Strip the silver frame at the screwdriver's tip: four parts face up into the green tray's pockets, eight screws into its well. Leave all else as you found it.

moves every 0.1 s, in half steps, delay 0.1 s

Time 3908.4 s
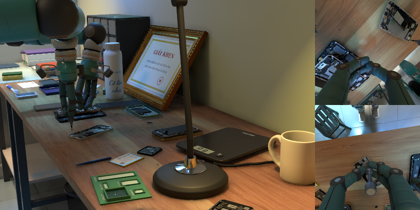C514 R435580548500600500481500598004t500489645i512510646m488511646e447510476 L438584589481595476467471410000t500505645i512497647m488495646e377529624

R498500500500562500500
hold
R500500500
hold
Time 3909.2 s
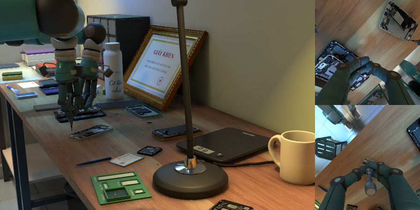C514 R434580548500600499538501593004t500489644i512510646m488511646e447509476 L438584589481595476467471410000t500505645i512497647m488495646e377529624

R498500502502606500500e500496500
R500500502502606500500
R500498502500606500500
R500498502500606500500e499494504
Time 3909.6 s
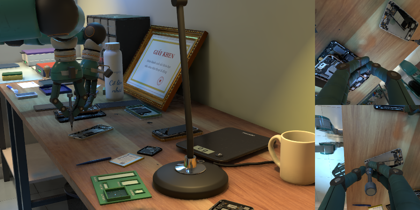C514 R434580549500600500588500548004t500489644i512510646m488511646e447509476 L438584589481595476467471410000t500505645i512497647m488495646e377529624

R500500502500606500500
R500500502500606498500
R500502502500606500500
R500500502500606500500e500494500
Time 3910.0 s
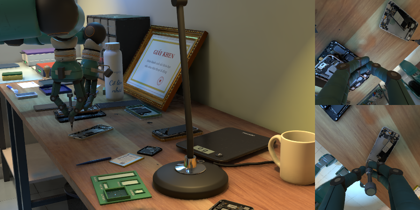C514 R434580549500600500593500463004t500489645i512510646m488511646e447508477 L438584589481595476467471410000t500505645i512497647m488495646e377529624

R502500502500600500500
R502502502500562500500
R500508500500524500500
R500512498
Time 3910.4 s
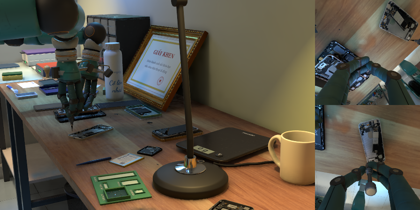C514 R434581549500600500566500424004t500489644i512510646m488511646e447508477 L438584589481595476467471410000t500505645i512497647m488495646e377529624

R500510500
R500508500
hold
R500504500
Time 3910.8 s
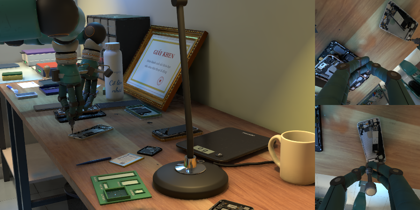C514 R434582549500600500566500424004t500489644i512510646m488511646e447509477 L438584589481595476467471410000t500505645i512497647m488495646e377529624

R500504500
hold
hold
hold
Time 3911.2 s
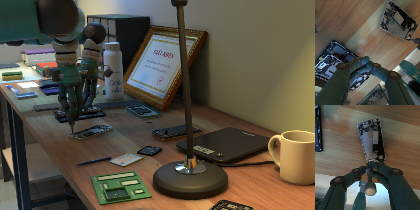C514 R434582549500600500566500425004t500489644i512510646m488511646e447509477 L438584589481595476467471410000t500505645i512497647m488495646e377529624

R500500500
R500496500
R500496500
hold
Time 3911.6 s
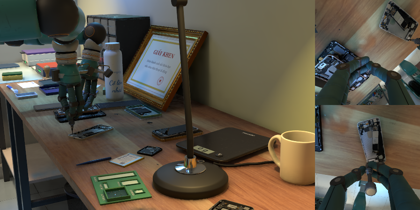C514 R434582549500600500566500425004t500489644i512510646m488511646e447509477 L438584589481595476467471410000t500505645i512497647m488495646e377529624

hold
R500502500
R500504500
R498504500
R498504500
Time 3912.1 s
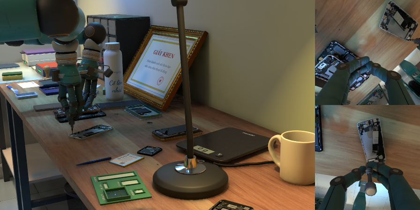C514 R434582549500600500566500425004t500489644i512510646m488511646e447509477 L438584589481595476467471410000t500505645i512497647m488495646e377529624

hold
R500504498
hold
hold
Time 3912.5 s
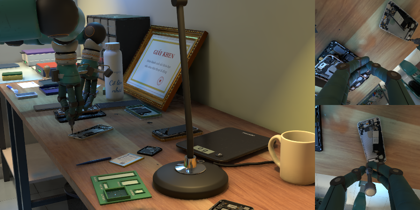C514 R434582549500600500566500425004t500489644i512510646m488511646e447509477 L438584589481595476467471410000t500505645i512497647m488495646e377529624

R500504500
R500504500500494500500
R500504500500470500500
R500504498500442500500
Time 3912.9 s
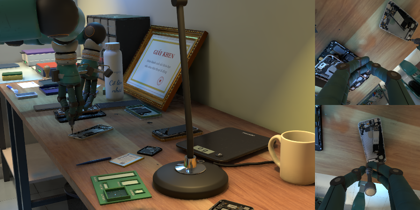C514 R434582549500600500569500427004t500489644i512510646m488511646e447509477 L438584589481595476467471410000t500505645i512497647m488495646e377529624

R499504496498418500500e500498500
R497504496498402500500
R498504498500396500500
R499504496500396502500e500500498
